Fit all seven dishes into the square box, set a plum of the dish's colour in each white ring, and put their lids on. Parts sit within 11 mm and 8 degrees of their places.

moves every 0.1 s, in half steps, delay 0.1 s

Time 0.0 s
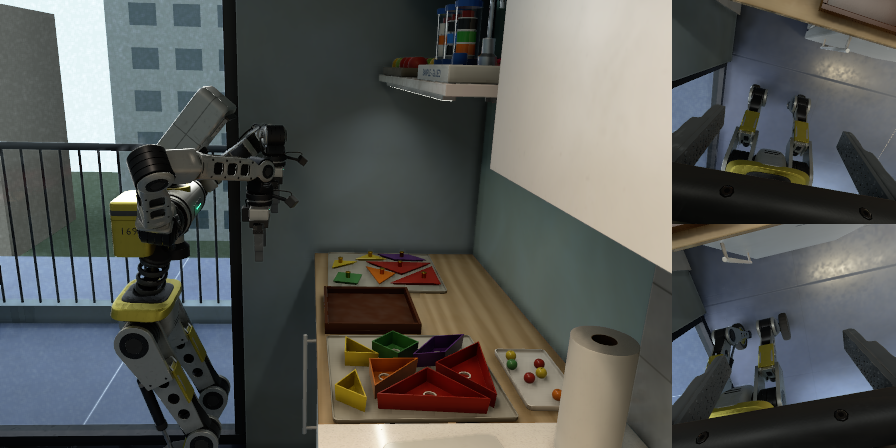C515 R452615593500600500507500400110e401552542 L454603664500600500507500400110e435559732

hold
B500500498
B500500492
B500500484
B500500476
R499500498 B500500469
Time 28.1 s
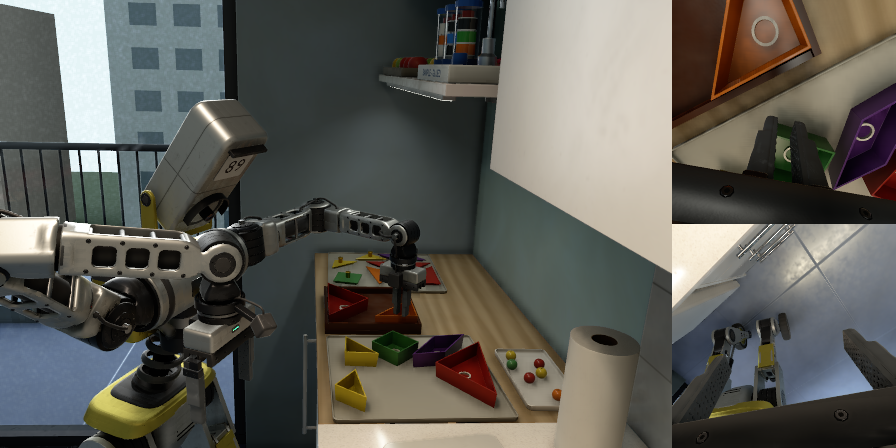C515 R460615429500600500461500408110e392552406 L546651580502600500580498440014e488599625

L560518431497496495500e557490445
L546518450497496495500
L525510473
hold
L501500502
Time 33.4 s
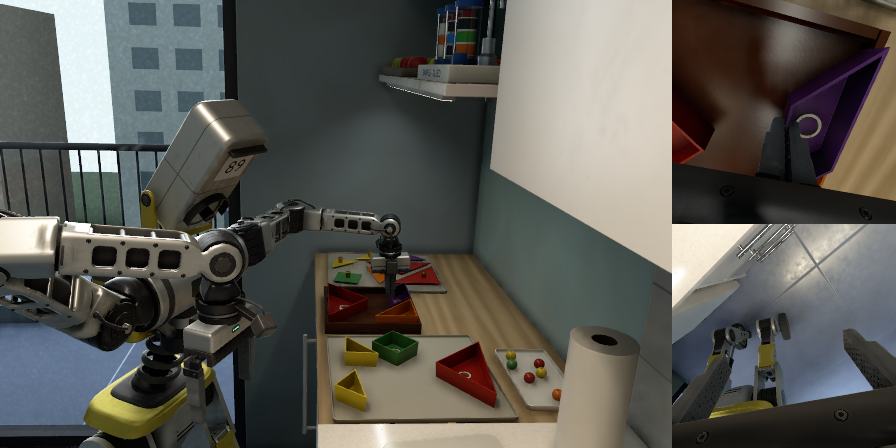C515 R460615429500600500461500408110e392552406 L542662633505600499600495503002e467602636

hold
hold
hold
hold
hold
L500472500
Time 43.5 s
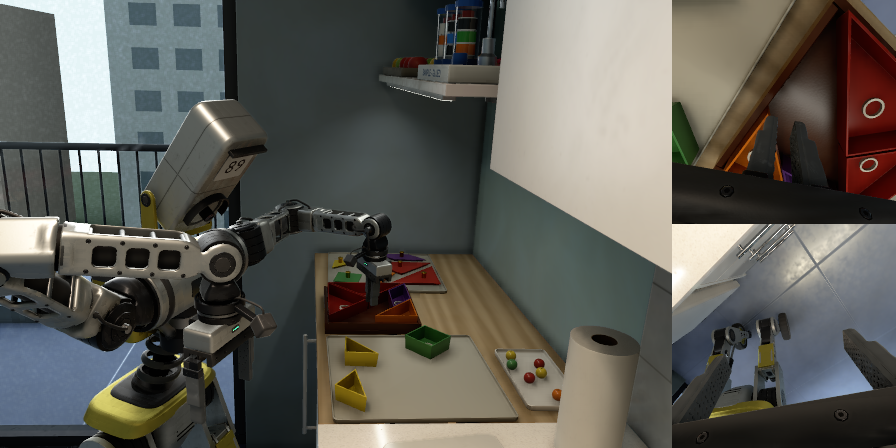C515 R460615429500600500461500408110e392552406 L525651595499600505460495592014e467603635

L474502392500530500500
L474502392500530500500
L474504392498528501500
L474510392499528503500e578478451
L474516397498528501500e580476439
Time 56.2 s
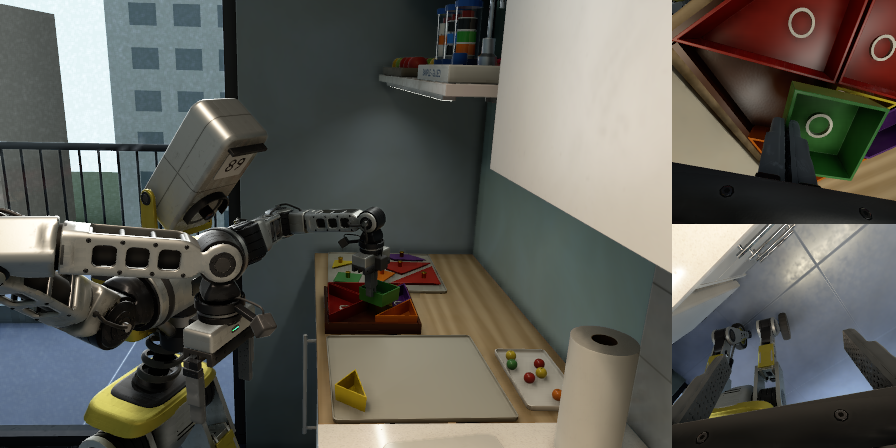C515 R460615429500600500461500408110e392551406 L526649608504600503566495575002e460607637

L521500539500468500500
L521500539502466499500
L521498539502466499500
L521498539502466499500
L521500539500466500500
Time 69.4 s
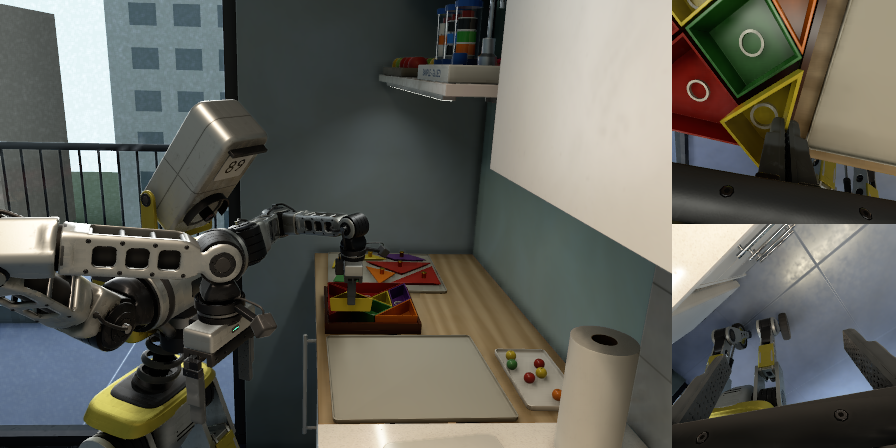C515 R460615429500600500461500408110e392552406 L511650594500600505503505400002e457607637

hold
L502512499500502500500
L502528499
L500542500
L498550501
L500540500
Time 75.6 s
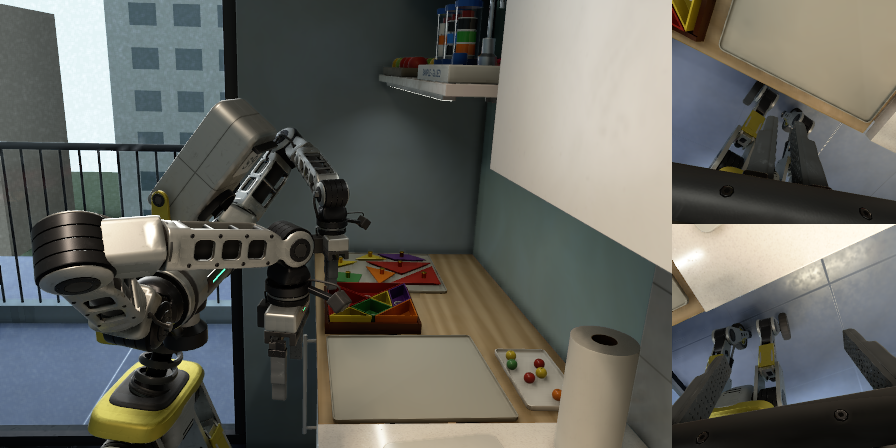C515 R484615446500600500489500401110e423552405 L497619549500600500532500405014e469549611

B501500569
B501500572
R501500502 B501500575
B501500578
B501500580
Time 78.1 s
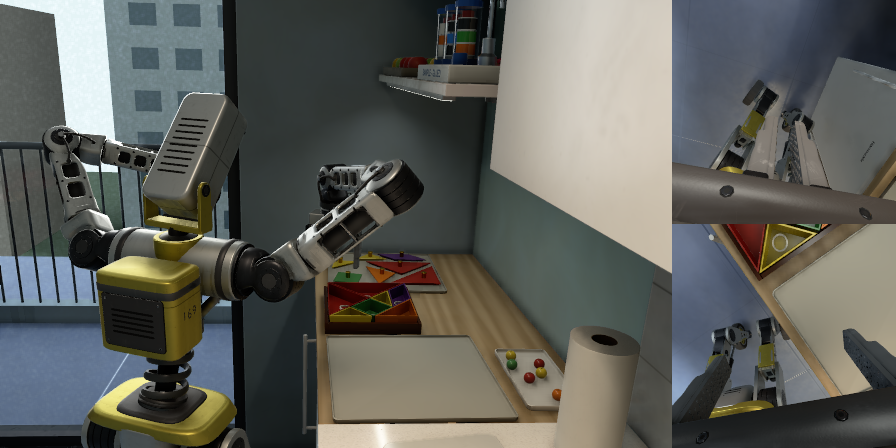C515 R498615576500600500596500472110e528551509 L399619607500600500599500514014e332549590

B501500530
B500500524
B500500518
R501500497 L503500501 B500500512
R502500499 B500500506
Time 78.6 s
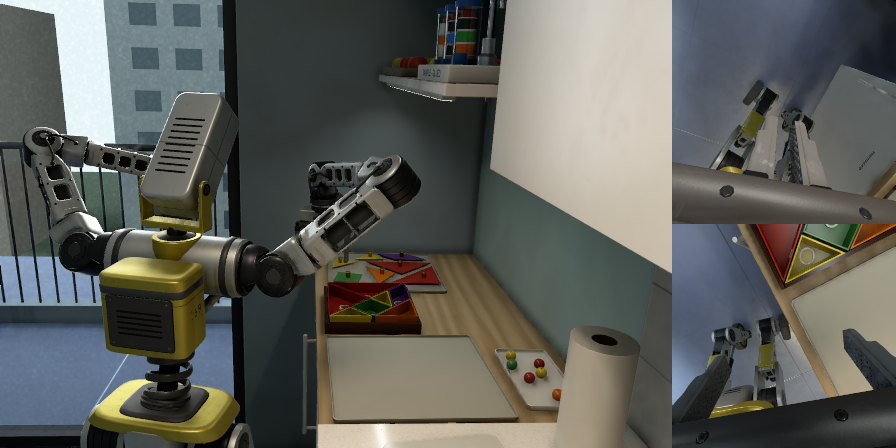C515 R492615583500600500598500481110e528551521 L391619605500600500597500524014e325549581

hold
hold
hold
R503502498500502500500
R521506488499508498500
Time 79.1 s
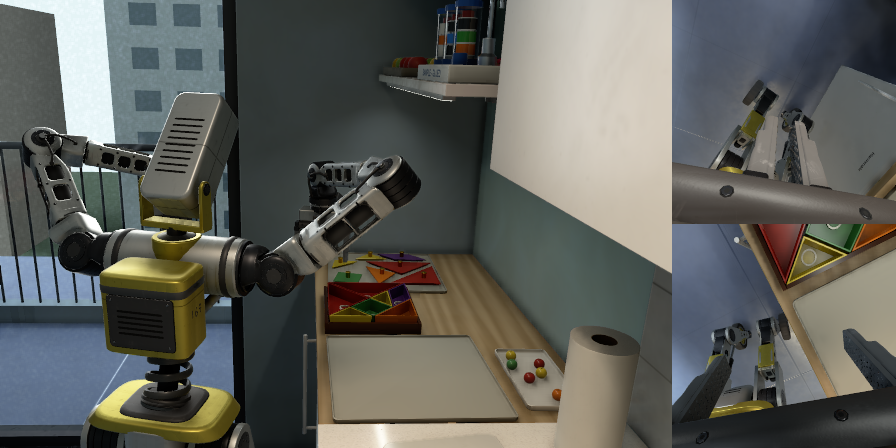C515 R492615584500600500598500482110e528552522 L390619605500600500597500524014e325549580

R545514477499516498500
R570520465499524496500
R587524457498530494460
R589526453500532493460e534576436
R589528453500532493460e527580436
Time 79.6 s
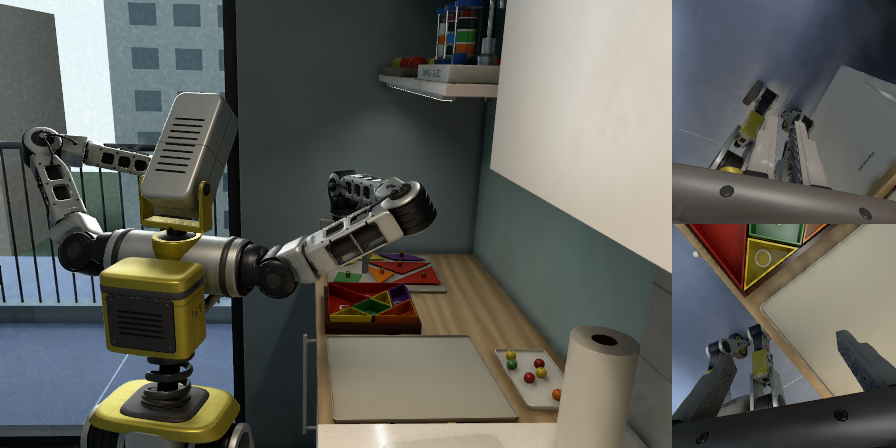C515 R508620575503600499592497462083e535562512 L390619605500600500597500524014e325549580

R585528455498532494465e509556438
R585526458498532494500e488518438
R588524456500532493500e471488435
R592526451500532493500e464476440
R594528449502534492500
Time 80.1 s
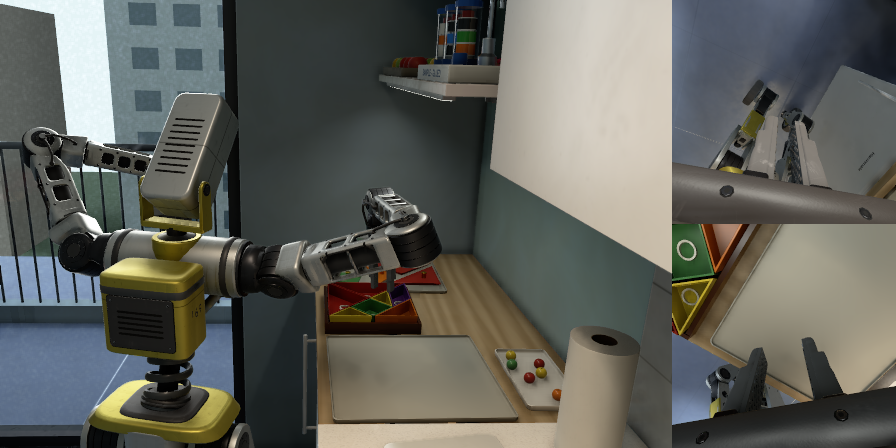C515 R532628564507600498577493436036e536573494 L390619605500600500597500524014e325549580

R593526452502534492500
R591526453502532492500
R591526453502532492500
R593526452502534492500
R592528451502534492500
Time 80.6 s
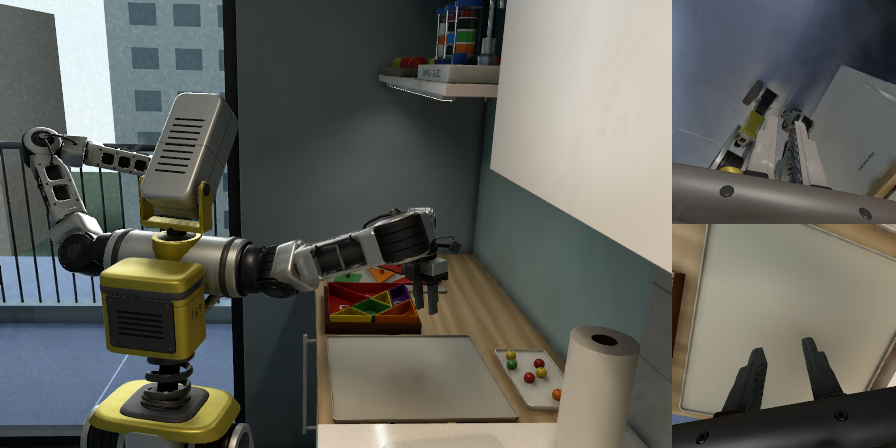C515 R557635551513599497553490416036e529569485 L390619605500600500597500524014e325549580

R590528452503532493500
R591526453504532492500
R591526453504532492500
R590528454504532492500
R590528454504532492500
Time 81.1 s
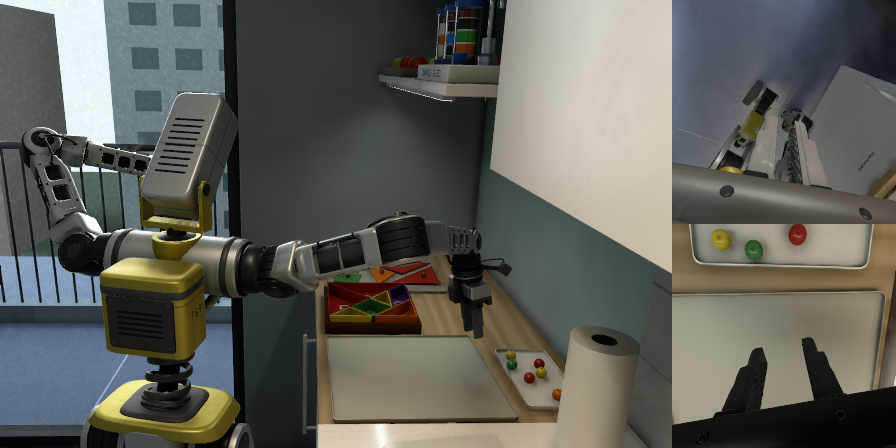C515 R582643537518598495524491403036e530571484 L390619605500600500597500524014e325549580

R591528456503534491500
R593528455503534491500
R591528453506532491500
R590530454506532491500
R589532457506532491500
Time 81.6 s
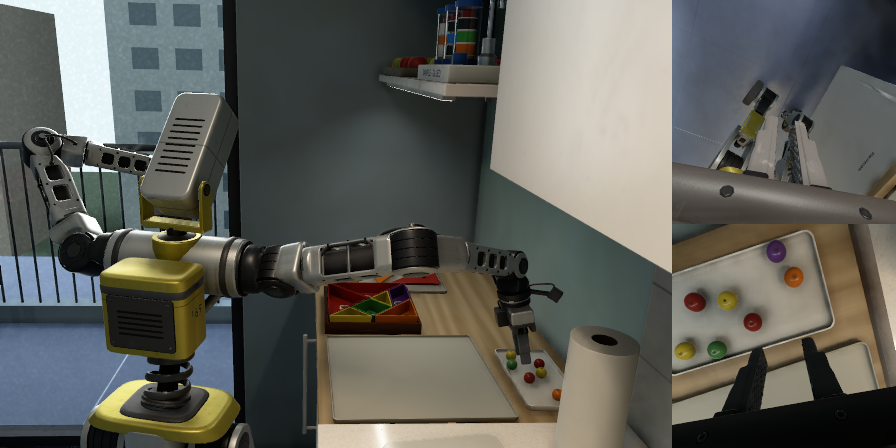C515 R608651524523597493492495400036e535577490 L390619605500600500597500524014e325549580

R579530464507528493500
R562524471506522494500
R537514483502514496500
R514506496
hold
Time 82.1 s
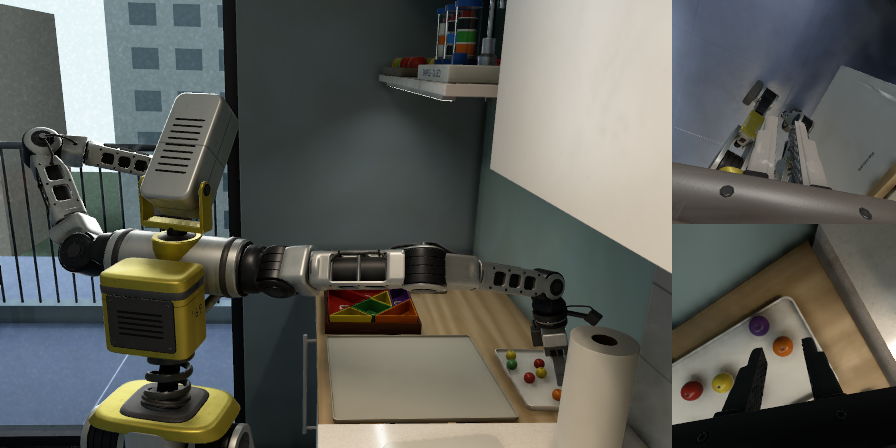C515 R624657516526596492472499404036e542589499 L390619605500600500597500524014e325549580

hold
R499500503
hold
R499512503502500499500
R500528507
R500538507
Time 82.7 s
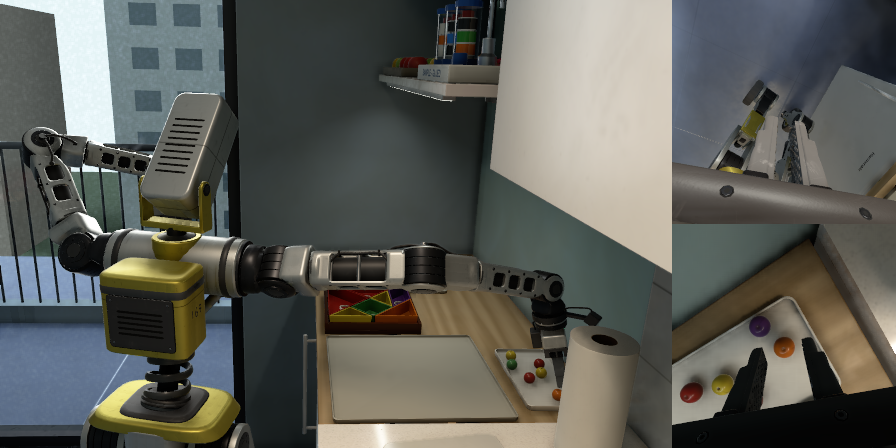C515 R624659517527596492472500404036e542589499 L390619605500600500597500524014e325549580

R499540503
R500534500
R500526500
R500514500
hold
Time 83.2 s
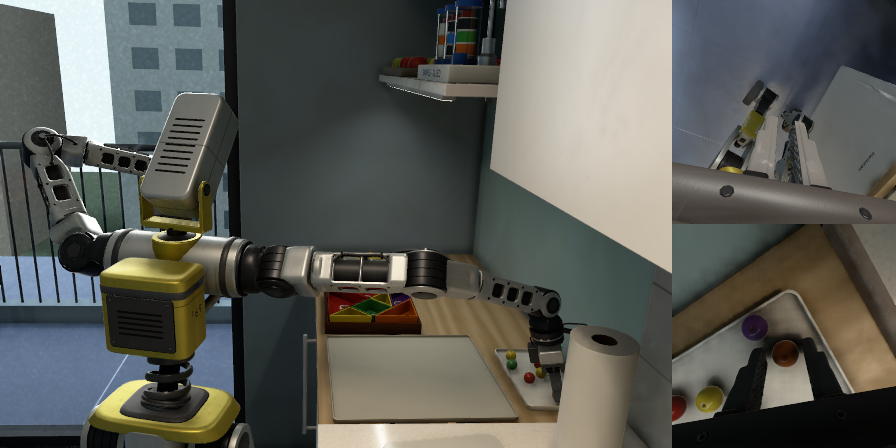C515 R624668517527596492472500404036e543593501 L390619605500600500597500524014e325549580

hold
R500500500500498500497
R500500500500498500496
R500500500500500500497
hold
R500500500500500500497
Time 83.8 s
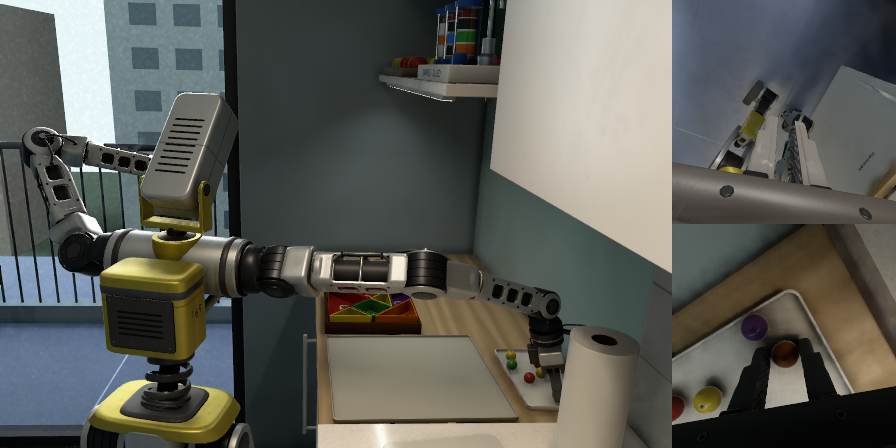C515 R624668517527596493473500404030e543593502 L390619605500600500597500524014e325549580

hold
R500500500500500500497
hold
hold
R500500500500500500497
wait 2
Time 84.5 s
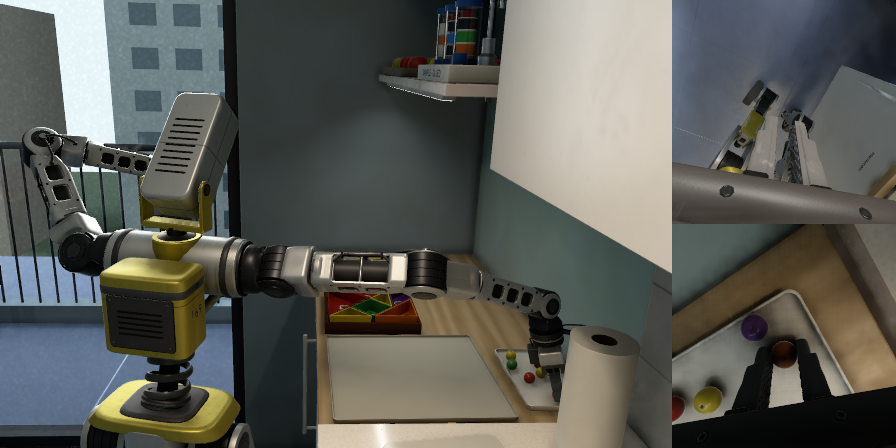C515 R624668517527596493473500404024e543593502 L390619605500600500597500524014e325549580

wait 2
R498484501
R498468501
R500450500
R497440502
R482438519500506500500
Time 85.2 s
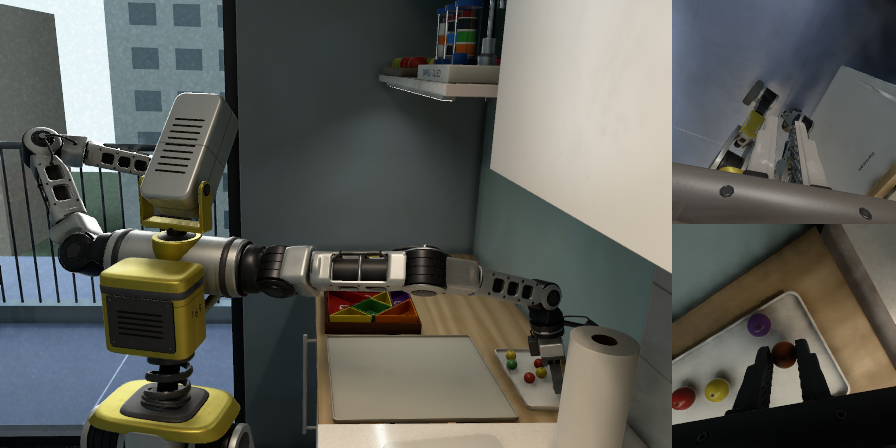C515 R624661518527596493473500404024e543590500 L390619605500600500597500524014e325549580

R463442542501510502500e488472479
R447462562501512502500
R438482573500512500500
R434496578500512500500
R434500578501512502500
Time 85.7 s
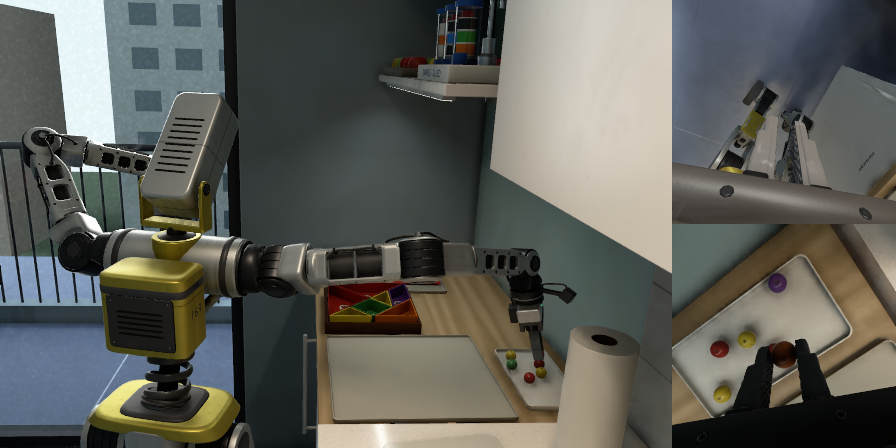C515 R613649530526596491465500406024e540583496 L390619605500600500597500524014e325549580

R433502576501512502500
R433502576500512500500
R434500578500512500500
R432500579501512502500
R433502576501512502500
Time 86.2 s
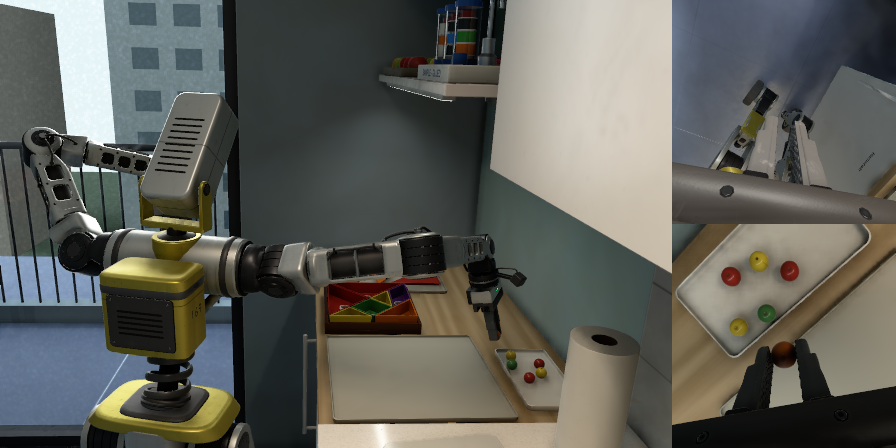C515 R594649551525596488454501411024e541582499 L390619605500600500597500524014e325549580

R433502576500512500500
R434500578500512500500
R434500578501512502500
R433502576500512500500
R433502576498510501500e503588577
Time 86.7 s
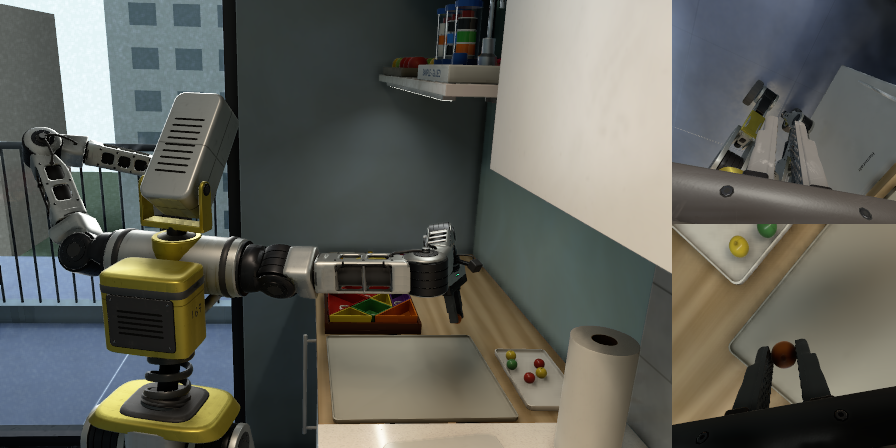C515 R576649572523596486445501417024e545597510 L390619605500600500597500524014e325549580

R434504578498510501500e495572583
R434506578500512500500e490548586
R433512576500512500500e487530581
R436514574499512498500e485514578
R447516562499508498500e485510563
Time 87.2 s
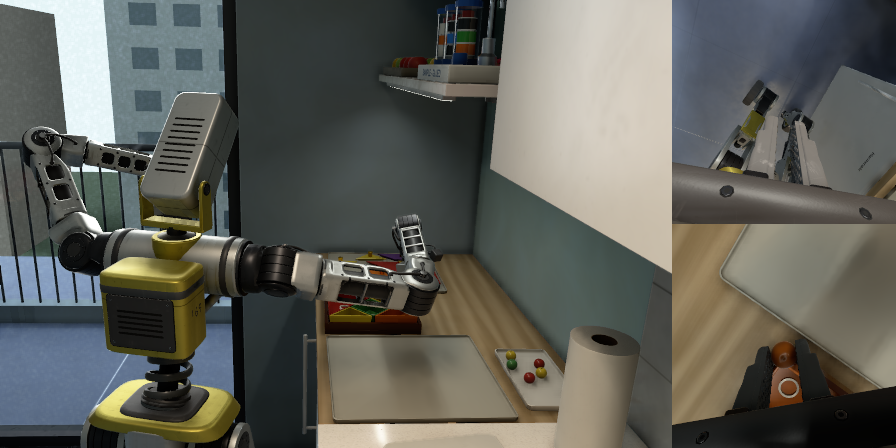C515 R557650593521596483436500423024e544614533 L390619605500600500597500524014e325549580

R461516546500506500500e487506545
R478512524e491508526
Re497502507
hold
hold
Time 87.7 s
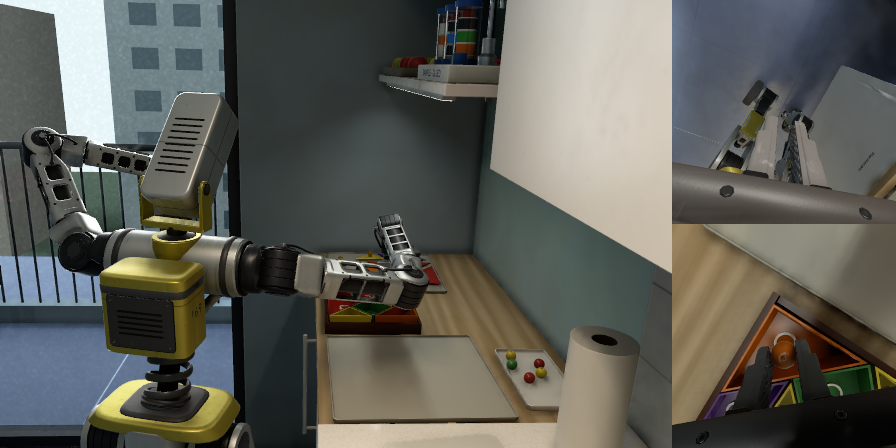C515 R548653604520596481432500427024e541616544 L390619605500600500597500524014e325549580

R502512499
R502526499
R502540499e503498491
R502546499
R500538500
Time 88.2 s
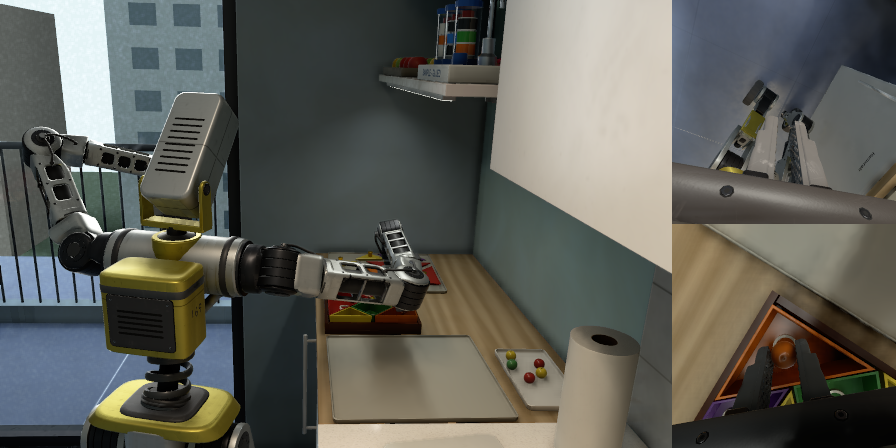C515 R548659603520596481432500427024e541616542 L390619605500600500597500524014e325549580

R500526500
R498514501
R498506501500500500507
R500504500
hold
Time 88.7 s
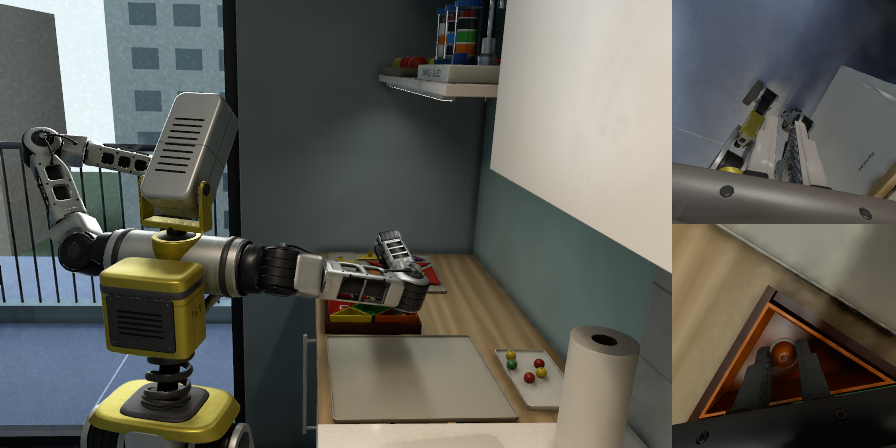C515 R548665603520596481432500427030e541617542 L390619605500600500597500524014e325549580

hold
hold
hold
R500484500
R500466500
R500448500e506472501
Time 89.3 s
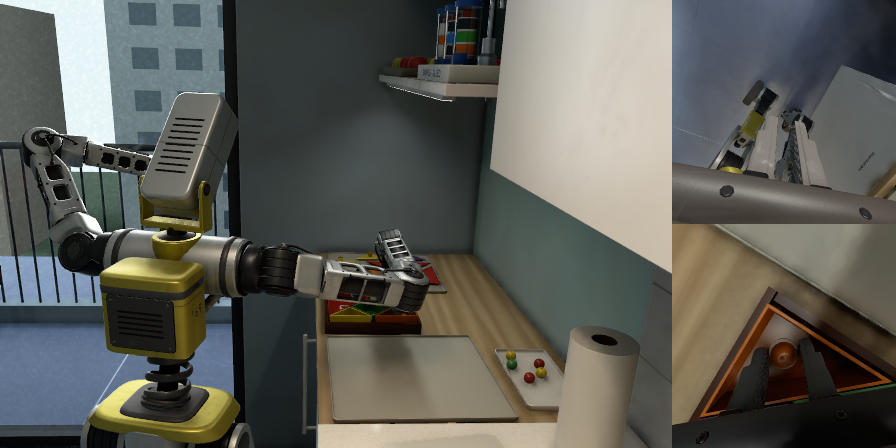C515 R548663603520596481432500427031e541617542 L390619605500600500597500524014e325549580

R504440495e508462494
R532450472503500501500e515462468
R559468448504498502500e519466439
R577484434505496504500
R581494431504496502506
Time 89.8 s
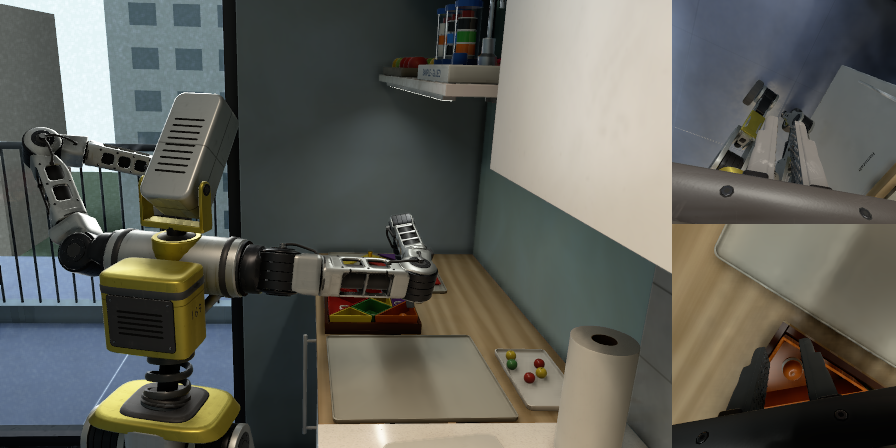C515 R557651596520597484433501426031e544608535 L390619605500600500597500524014e325549580

R580500429504496502500
R580500429504496502500
R580500429506496501500
R581500431506496501500
R580500429504496502500
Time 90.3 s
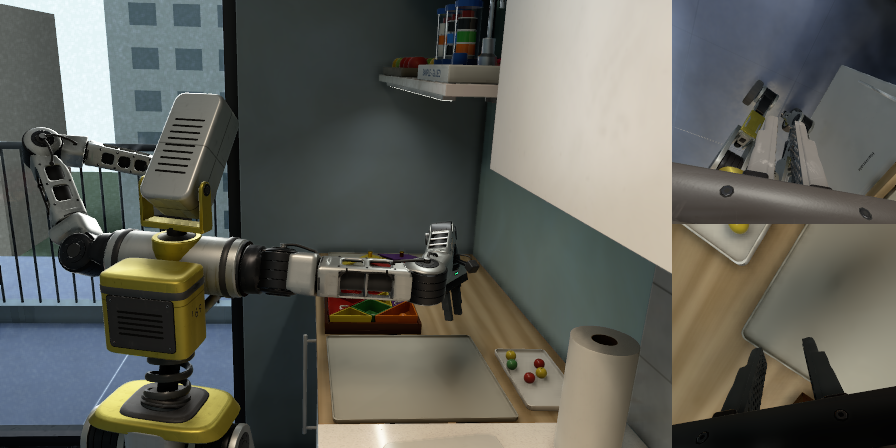C515 R580651577518598489436503423037e546602516 L390619605500600500597500524014e325549580

R580500429504496502500
R580502429506496501500
R579502431506496501500
R580504429504496499500
R581508431503496501500
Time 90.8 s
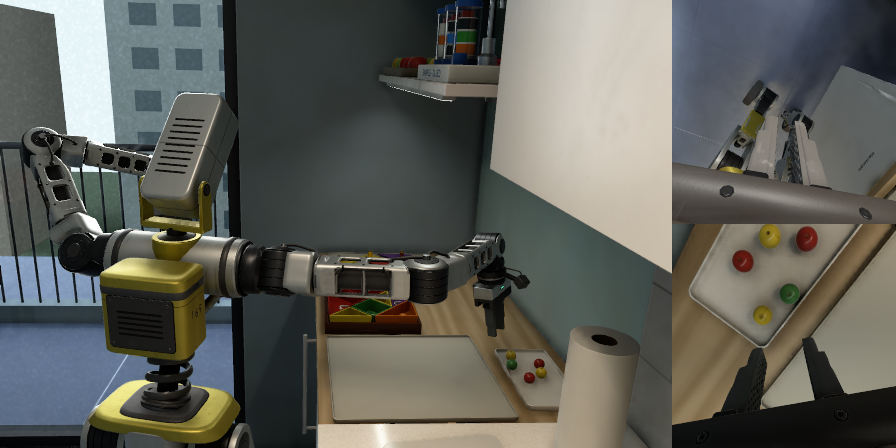C515 R602651557516598494439505421037e545598507 L390619605500600500597500524014e325549580

R580512432504496502500
R578516436506494501500
R565520447
R548522461502498499500
R524516479
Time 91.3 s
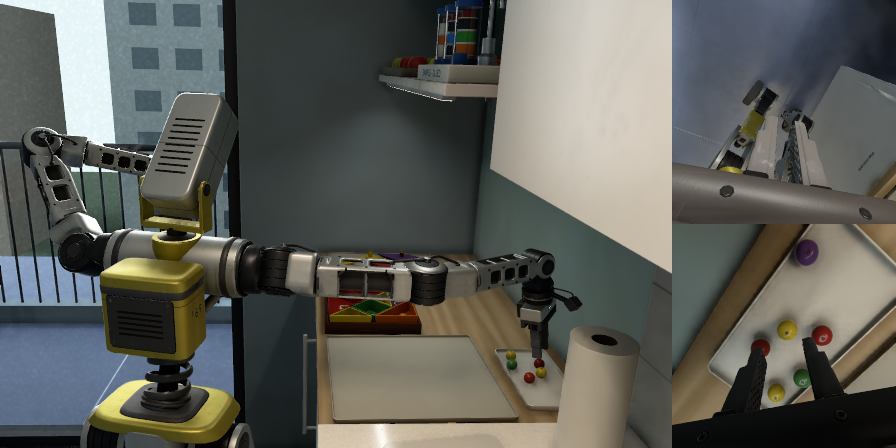C515 R622655540515599498441508419037e546601514 L390619605500600500597500524014e325549580

R507506496500498500500
hold
hold
hold
hold
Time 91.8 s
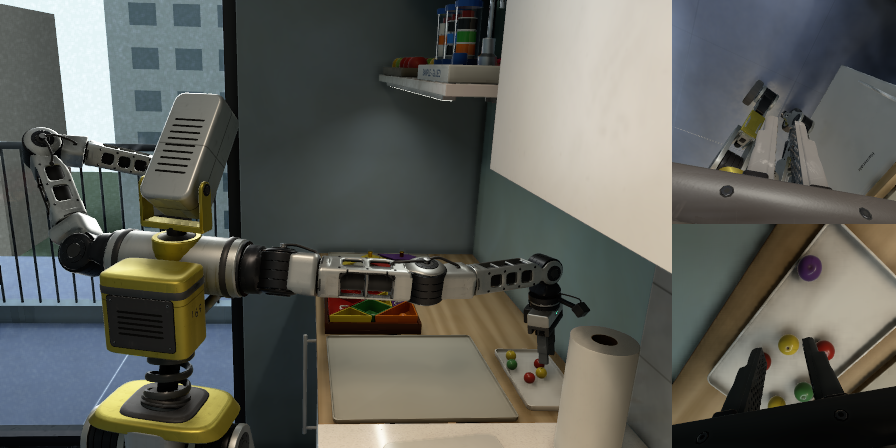C515 R624657539515599499442508419037e546603519 L390619605500600500597500524014e325549580

R500528500
R501556502499502498500
R501552502
R500532500
R500514500
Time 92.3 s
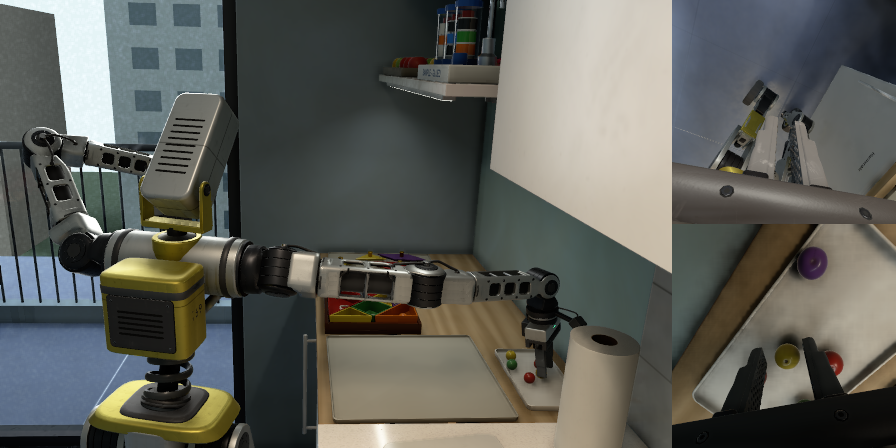C515 R624666539516599498441508419037e546605520 L390619605500600500597500524014e325549580

hold
hold
R500500500500500500497
R500500500500500500496
hold
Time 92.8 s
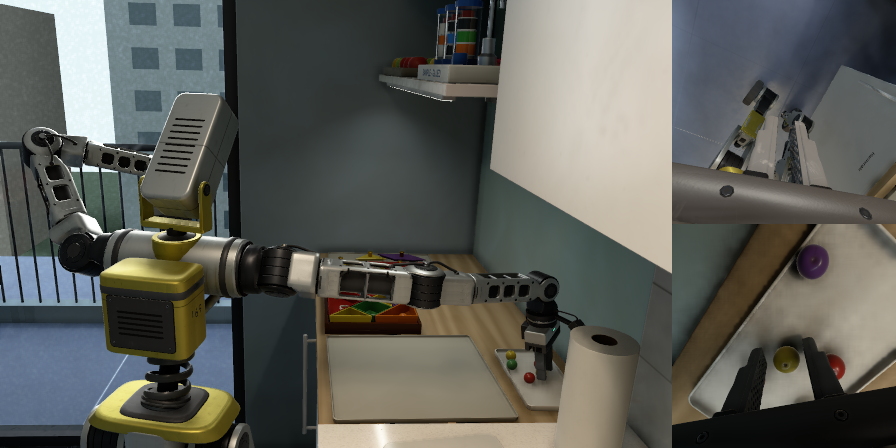C515 R624667539516599498441508419033e546606520 L390619605500600500597500524014e325549580

R500500500500500500497
hold
R500500500500500500497
hold
R500500500500500500497
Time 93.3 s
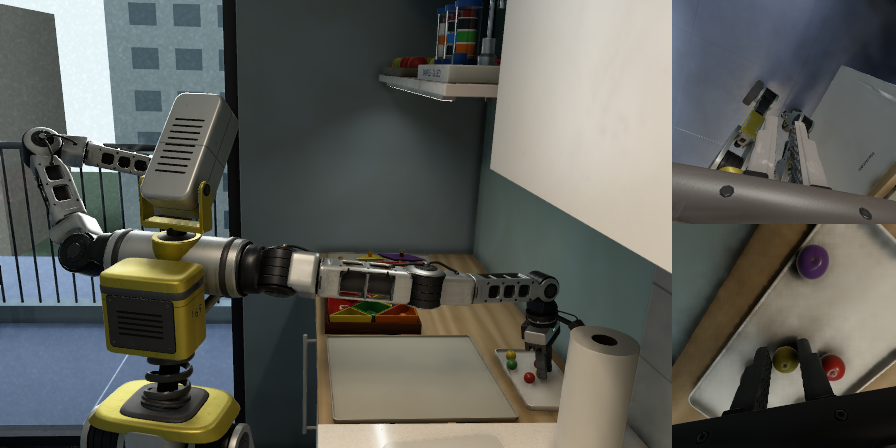C515 R624667539516599498441508419027e546606520 L390619605500600500597500524014e325549580

hold
hold
hold
R500500500500500500497
R500500500500500500496
R500500500500500500508
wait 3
R500484500
R500468500
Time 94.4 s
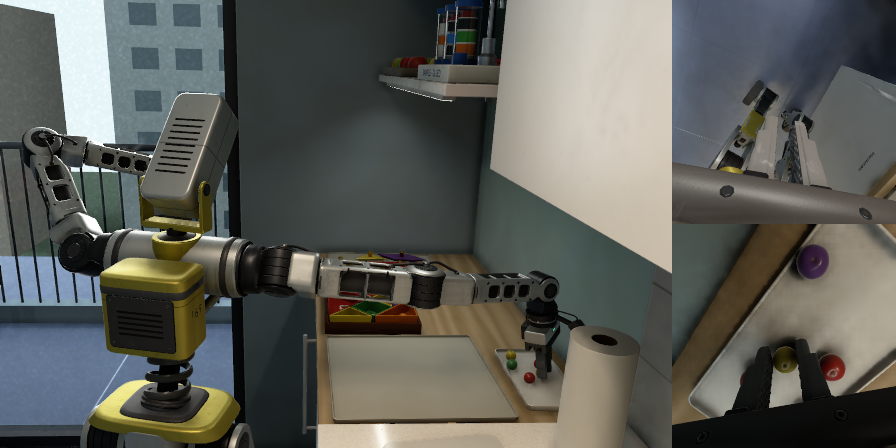C515 R624667539516599498442508419024e546606520 L390619605500600500597500524014e325549580

R500452500
R495442503
R474440512501506502500
R453446524501514502500
R434460534502520503500
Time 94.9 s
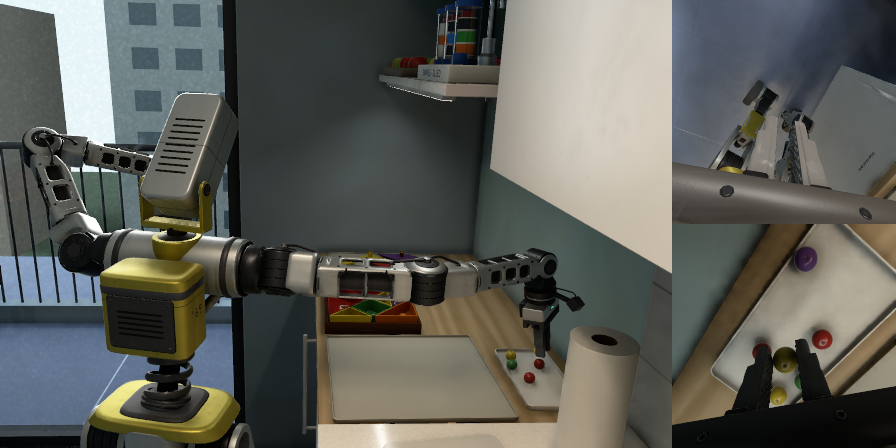C515 R620652541516599498439508421024e546601514 L390619605500600500597500524014e325549580

R415480545502522503500
R401494549502522503500
R396500553503522505500e490486463
R397502554502524506500
R400504555502524506500
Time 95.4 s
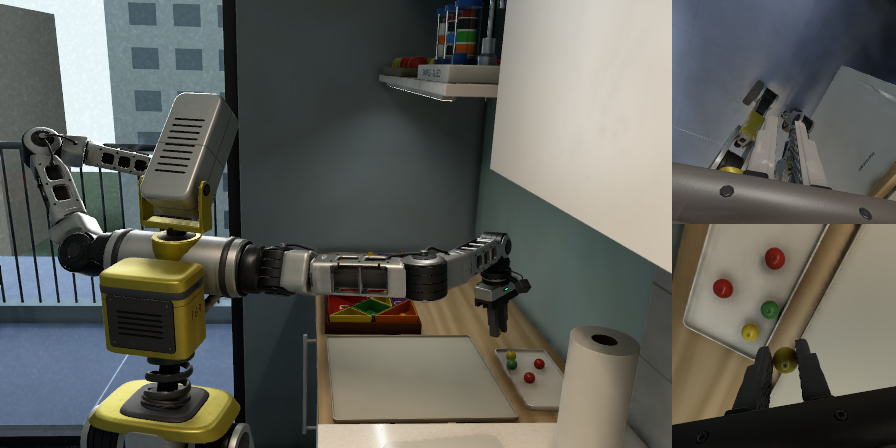C515 R596648553513599497424508436024e543593500 L390619605500600500597500524014e325549580

R400502552502522506500
R400500552502522503500
R400502555502524503500
R400502555501524504500
R400502552501522504500
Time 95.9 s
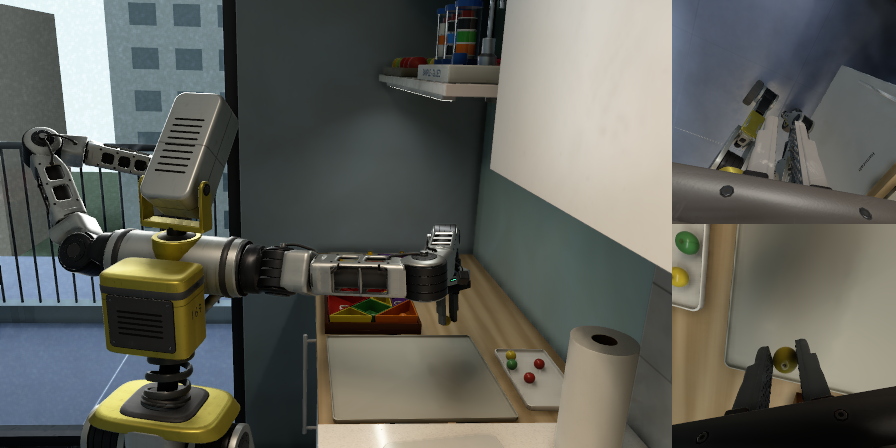C515 R568648567509599495411506454024e543593500 L390619605500600500597500524014e325549580

R400500552501522504500
R400500552501524504500
R401500554501524504500
R400502552499522503500
R400504552499522503500
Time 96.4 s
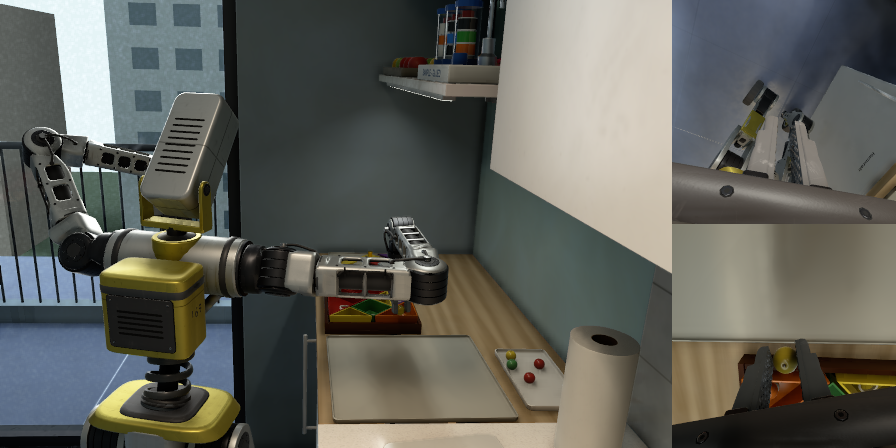C515 R541648582504600494404503474024e546599511 L390619605500600500597500524014e325549580

R400508552499524503500e501530577
R403514553499524503500
R413516546501520502500
R429520538501518502500
R455516523499512503500
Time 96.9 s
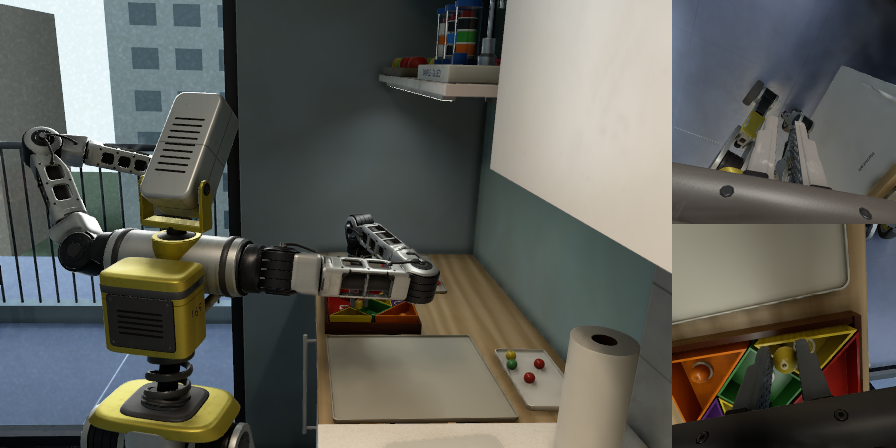C515 R515652595502600493400501493024e545608532 L390619605500600500597500524014e325549580

hold
R498500501
hold
R500500500
R501508502
R502518503
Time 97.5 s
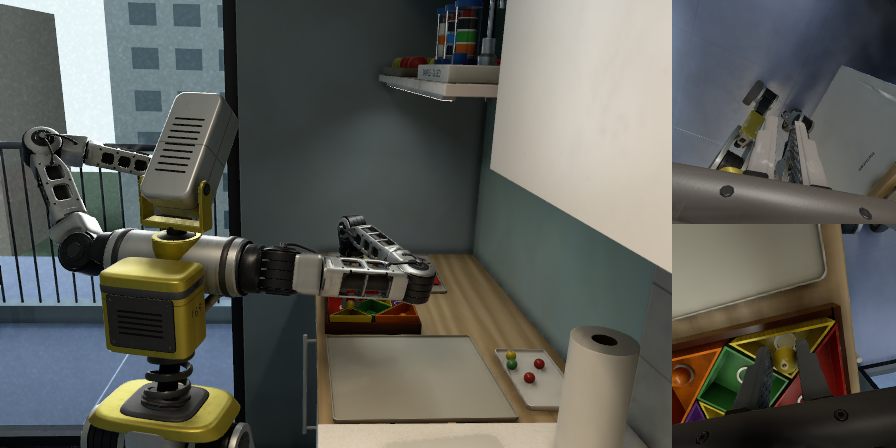C515 R511653597500600493400500497024e544611537 L390619605500600500597500524014e325549580

R502532503502502499500
R501544502
R501542502500500500500
R500532500
R500518500
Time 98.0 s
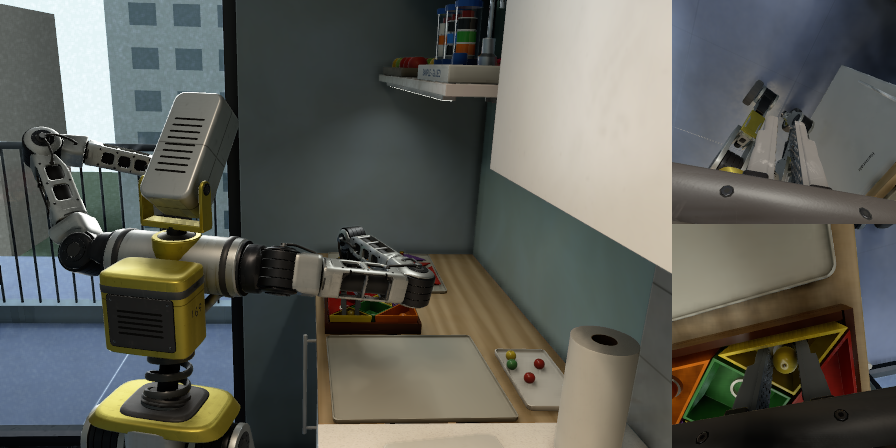C515 R511662598500600493400500498024e543613537 L390619605500600500597500524014e325549580

R500508500500500500510
R500502500500500500504
hold
hold
hold
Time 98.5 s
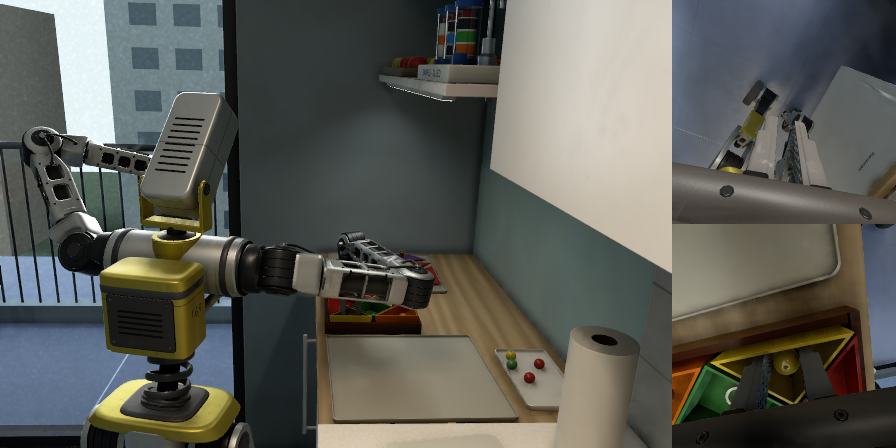C515 R511665598500600493400500498028e543614537 L390619605500600500597500524014e325549580

hold
R500484500
R500466500
R500450500
R505442497500498500500
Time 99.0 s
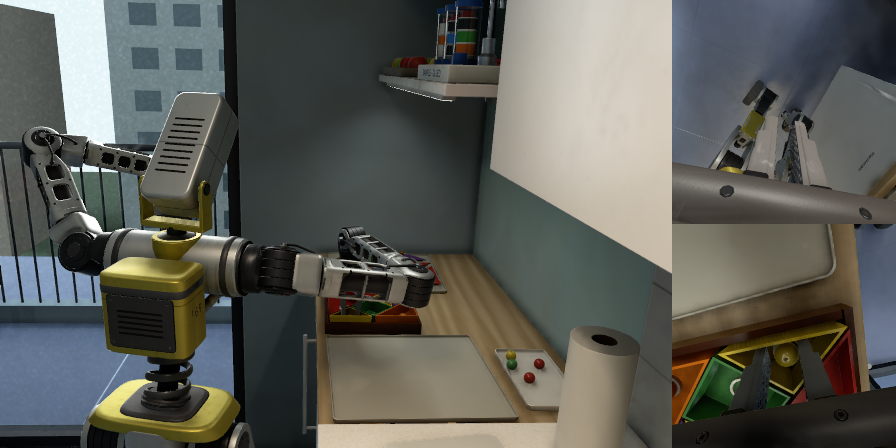C515 R511660597500600493400500498028e543613537 L390619605500600500597500524014e325549580

R532454483500486500500
R564474467502472499500
R580488458502466499500
R584496456500464500508
R585500458499464498500
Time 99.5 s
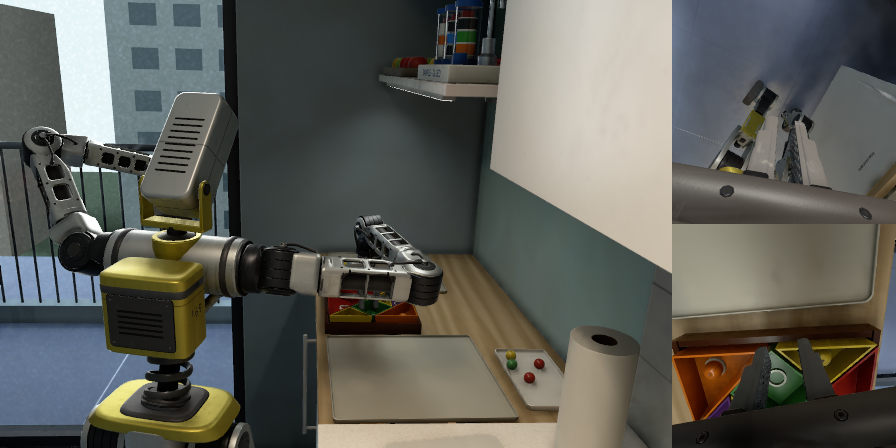C515 R525651590502600494403501477028e546607527 L390619605500600500597500524014e325549580

R583500459499464498500
R582500457499464498500
R584500456501464497500
R585500458501464497500
R582500457499464498500
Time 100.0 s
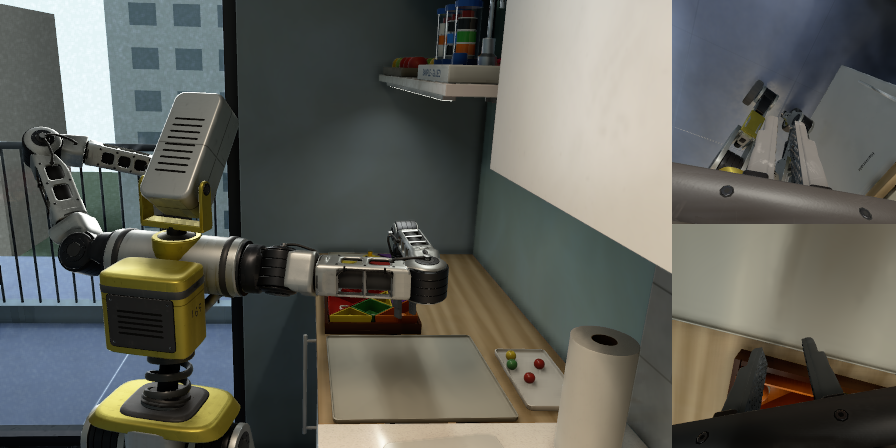C515 R549651579506600496416503446036e545599510 L390619605500600500597500524014e325549580

R582502457499464498500
R585500458499464498500e492490467
R585500458499464498500
R582500457498464497500
R582502457498464497500
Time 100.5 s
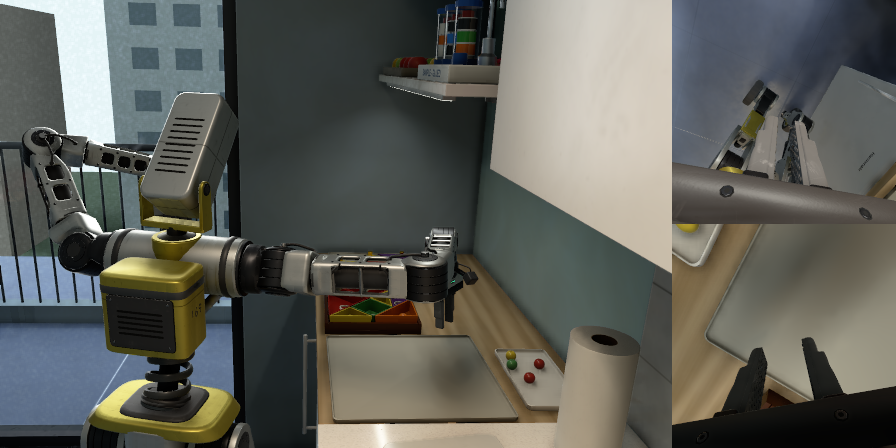C515 R572651567508600497439503421036e543594501 L390619605500600500597500524014e325549580

R582502457498464497500
R583504459498464497500
R582508457498464497500
R582514457496464498500
R579518459496464498500
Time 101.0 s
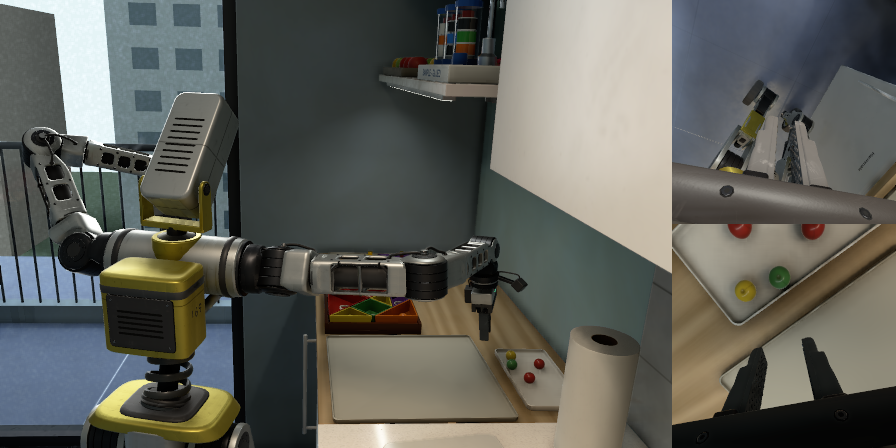C515 R594652555512599498468502405036e543593500 L390619605500600500597500524014e325549580

R567522467498468497500
R553520474498476497500
R527512487498486497500
R508504497
hold
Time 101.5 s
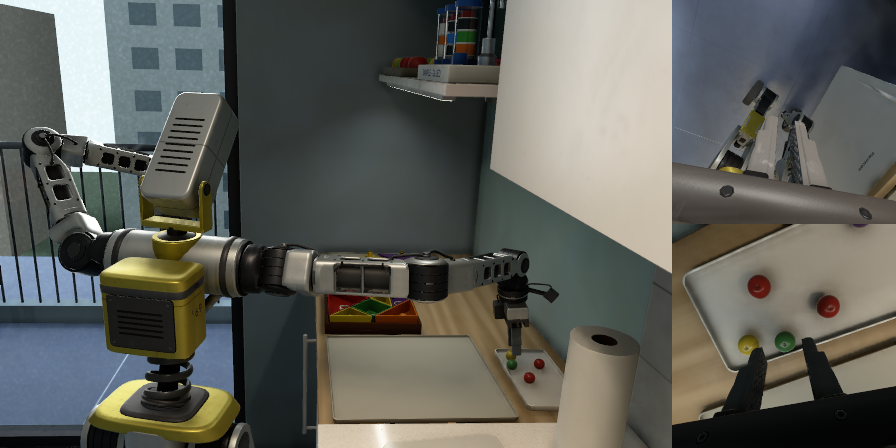C515 R608657548514599499489500401036e544596504 L390619605500600500597500524014e325549580

hold
R502516499
R503532501
R501540502
R500538500
